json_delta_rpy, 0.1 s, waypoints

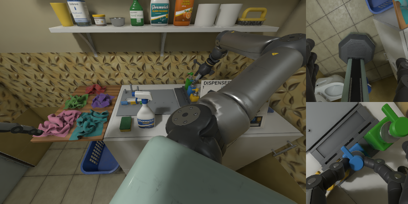R 150 -811 1010, 35 -7 -94, -9 -99 3, 17, tips 0 -19 144, 23 77 145, 0 16 146, -23 78 145. L 484 30 1131, 0 0 -100, 0 -100 0, 126, tips 0 76 145, 23 -74 147, 0 -74 147, -23 -74 147. Base. Head -61 42. Camera 93 -73 1409, 36 -64 -68, -87 -49 0

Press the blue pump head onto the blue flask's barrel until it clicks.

{"right": {"position": {"x": 0.1, "y": -0.3, "z": -8.8}, "rotation": {"roll": 0.2, "pitch": 0.3, "yaw": 0.0}, "grip": 0.02, "thumb": {"thumb_x": 0.0, "thumb_y": 23.0, "thumb_z": -10.6}, "index": {"index_x": 0.0, "index_y": 0.9, "index_z": 0.1}, "middle": {"middle_x": 0.0, "middle_y": -35.6, "middle_z": -19.5}, "ring": {"ring_x": 0.0, "ring_y": 0.1, "ring_z": -0.1}}, "left": {"position": {"x": 0.3, "y": -1.2, "z": 0.3}}, "head": {"pan": 0.5, "tilt": -0.2}}
